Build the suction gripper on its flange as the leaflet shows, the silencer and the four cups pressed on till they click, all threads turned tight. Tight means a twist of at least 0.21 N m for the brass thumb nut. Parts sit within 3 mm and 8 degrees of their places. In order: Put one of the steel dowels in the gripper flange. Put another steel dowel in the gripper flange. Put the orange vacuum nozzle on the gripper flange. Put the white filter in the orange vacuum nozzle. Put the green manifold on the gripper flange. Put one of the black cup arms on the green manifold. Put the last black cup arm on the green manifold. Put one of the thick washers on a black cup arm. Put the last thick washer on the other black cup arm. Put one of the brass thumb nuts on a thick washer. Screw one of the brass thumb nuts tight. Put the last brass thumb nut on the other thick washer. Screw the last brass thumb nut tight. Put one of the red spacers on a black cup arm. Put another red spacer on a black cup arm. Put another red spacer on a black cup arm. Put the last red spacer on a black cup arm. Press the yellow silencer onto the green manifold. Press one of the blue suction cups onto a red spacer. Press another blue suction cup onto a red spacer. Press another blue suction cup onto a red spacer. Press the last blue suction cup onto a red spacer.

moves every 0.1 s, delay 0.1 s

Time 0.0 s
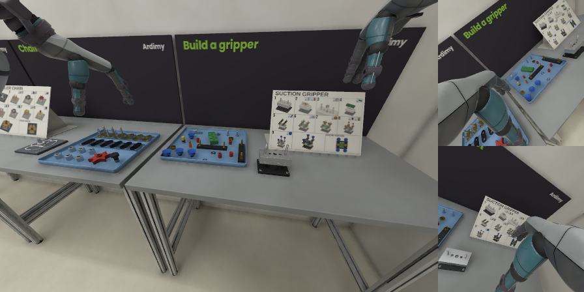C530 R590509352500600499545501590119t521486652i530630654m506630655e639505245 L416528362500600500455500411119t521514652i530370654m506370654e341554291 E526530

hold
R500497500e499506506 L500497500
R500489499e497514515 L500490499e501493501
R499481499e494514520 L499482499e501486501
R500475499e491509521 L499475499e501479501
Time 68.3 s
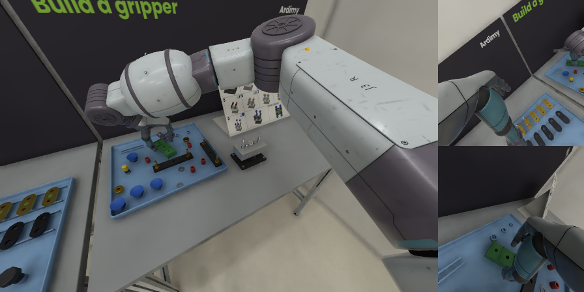C542 R443601367502600502566497575035t521520653i521596654m508554593e534517341 L347523278500600500525500403119t521514652i530370654m506370654e338550176 E485542

R500510500
R500507500
hold
R500501500
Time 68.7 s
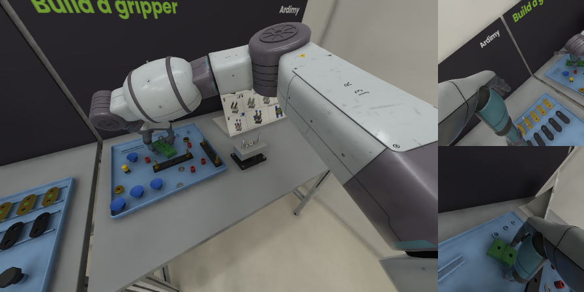C542 R443604367502600502567497575035t521520653i521596654m508554593e533519342 L347523278500600500525500403119t521514652i530370654m506370654e338550176 E485542

hold
hold
Rt500503500i500499500
Rt500507500i500495500
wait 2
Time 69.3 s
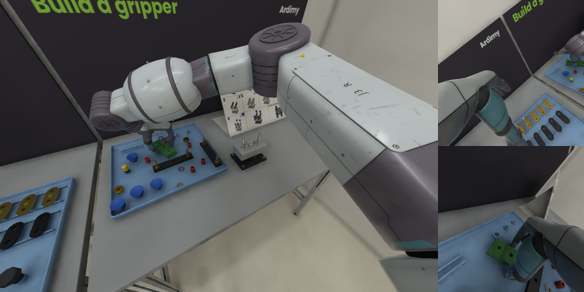C542 R443604367502600502567497575028t521525653i522593654m508554593e533519342 L347523278500600500525500403119t521514652i530370654m506370654e338550176 E485542

Rt500503500i500496500
Rt500503500i500496500
Ri500496500
Rt500498500i500496500
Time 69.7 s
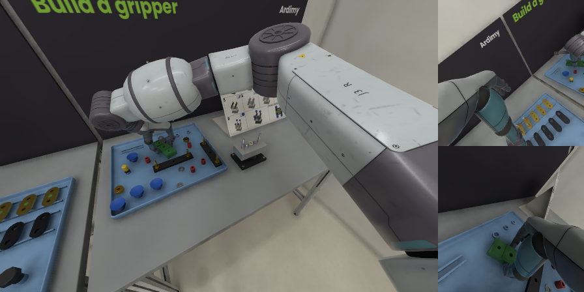C542 R443604367502600502567497575025t521526653i522589655m508554593e533519342 L347523278500600500525500403119t521514652i530370654m506370654e338550176 E485542

Rt500502500i500498500
Rt501508499i501493499m500500498
Rt501513498i501488498m501500496
Rt501514497i502487497
R500498500t501515497i502486497m500500496
R501491500i502486497m500500496
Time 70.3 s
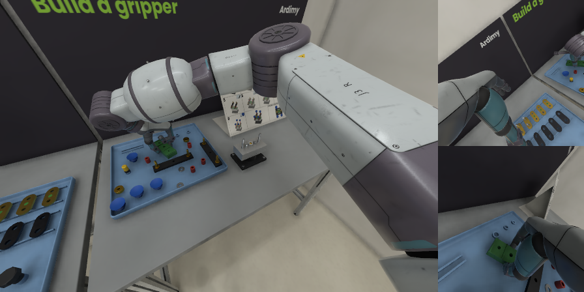C542 R443604367502600502567497575022t521528653i522587654m509554588e533519342 L347523278500600500525500403119t521514652i530370654m506370654e338550176 E485542

R505483499500498500500m500500496e508486499
R514475498500494500500m500500496e522480500
R525471496500490500500e537478501
R538471495500486500500m500500496e551475500
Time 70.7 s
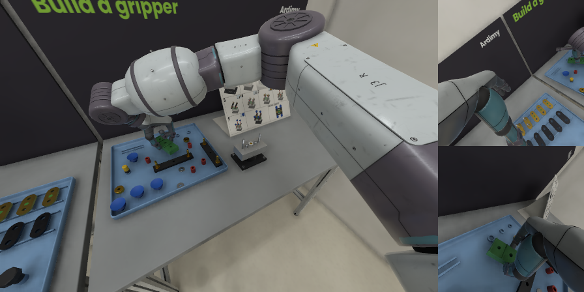C542 R449595366502600502560497580022t521528653i522587654m509554583e542512342 L347523278500600500525500403119t521514652i530370654m506370654e338550176 E485542

R546473495500483500500e562476498
R549477494500482500500e569482496
R549481494499481500500m500501498e570486492
R548482494499481500500e571489488
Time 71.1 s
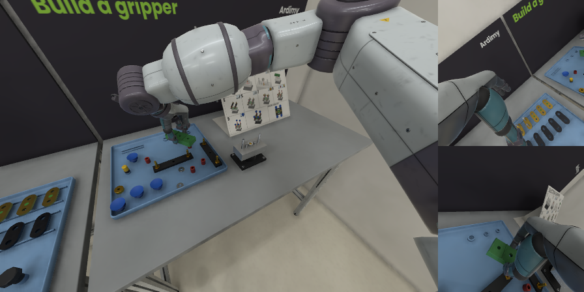C542 R469585364501600503537497593022t521528653i522587654m509554580e570504340 L347523278500600500525500403119t521514652i530370654m506370654e338551176 E485542

R548483494499481500500e572493484
R549483494500481500500e573495479
R550484494500481500500e573499474
R549484494500481500500e573504470
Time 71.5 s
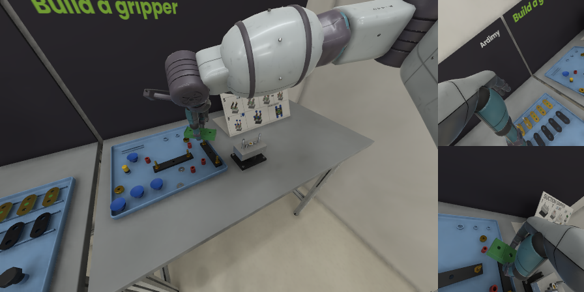C542 R490578361500600503509497600022t521528653i522587654m509555579e601502331 L347523278500600500525500403119t521514652i530370654m506370654e338550176 E485542

R549483495499481500500e571510466
R549483494499481500500e570514461
R549484494500481500500e567515456
R547487495500482500500e561518455
